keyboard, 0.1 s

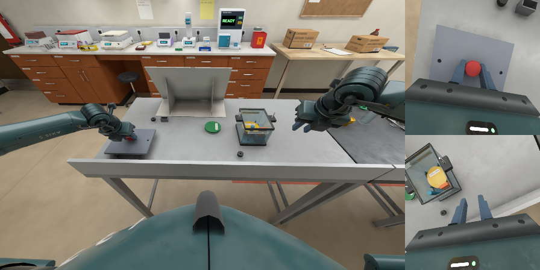R 344 318 348, 11 91 40, 96 0 -28, 26. L -329 446 425, 1 91 42, 100 0 -2, 31. Base. Camera 498, 0 71 70, 100 0 0

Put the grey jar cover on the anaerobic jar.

L> d6 r12 s2 x31
